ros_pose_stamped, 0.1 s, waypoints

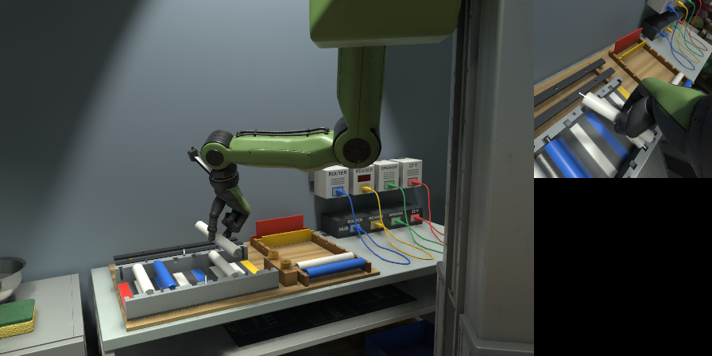R 391 -346 119, 37 16 -92, -50 -79 -34, 10, tips 15 30 124, 15 64 125, 7 45 63, -10 42 56. Base. Camera 66 615 437, 21 -96 -18, -98 -20 -3
pose: {position: {x: 0.3908, y: -0.3461, z: 0.1191}, orientation: {x: -0.935, y: 0.290, z: -0.154, w: 0.136}}
gripper: {position: 0.0099}
thumb: {thumb_x: 0.0148, thumb_y: 0.0295, thumb_z: 0.1244}
index: {index_x: 0.0153, index_y: 0.0639, index_z: 0.1251}
middle: {middle_x: 0.0069, middle_y: 0.0449, middle_z: 0.0632}
ring: {ring_x: -0.0102, ring_y: 0.0423, ring_z: 0.0556}
base: {forward: 0.0000, left: 0.0000, turn_left: 0.000}

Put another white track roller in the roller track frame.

pose: {position: {x: 0.4276, y: -0.3138, z: 0.1017}, orientation: {x: -0.901, y: 0.390, z: -0.112, w: 0.153}}
gripper: {position: 0.0000}
thumb: {thumb_x: 0.0168, thumb_y: 0.0439, thumb_z: 0.1203}
index: {index_x: 0.0172, index_y: 0.0510, index_z: 0.1211}
middle: {middle_x: 0.0069, middle_y: 0.0449, middle_z: 0.0631}
ring: {ring_x: -0.0101, ring_y: 0.0415, ring_z: 0.0572}
base: {forward: -0.0003, left: 0.0000, turn_left: 0.000}
